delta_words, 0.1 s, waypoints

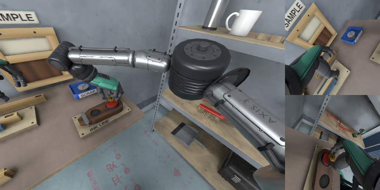R -114 314 342, 0 100 -1, 91 0 40, 23, tips 14 27 124, 23 65 125, 6 66 125, -10 42 56, -22 42 51. L -402 234 270, 0 100 0, 23 0 -97, 60, tips 15 -9 124, 23 -84 126, 6 -84 125, -10 -40 66, -21 -39 59. Base. Camera 392, 5 64 77, 100 -7 0

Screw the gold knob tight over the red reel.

R right 1 away 1 tipaway 0 close 14t502516496i499494498m500493497r500500500l501499501 L down 1 tipaway 0 open 1t500500500i500500500m500500500r500500499l500500499 B500500500
